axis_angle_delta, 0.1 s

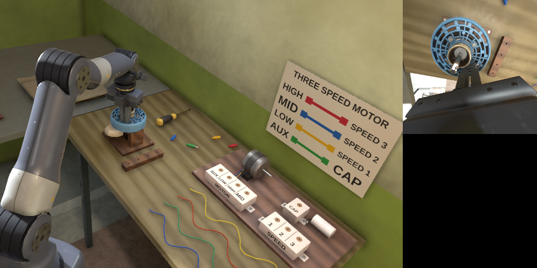R 607 -56 126, 2 -2 -100, -18 -98 1, 7. Base. Camera -387 -394 869, 80 5 -60, 17 -98 14

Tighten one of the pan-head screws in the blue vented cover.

position: 0.0 0.1 0.0; rotation: 0.00 0.02 -1.00 5.0; gripper: 1.7
base: 0.0 0.0 0.0
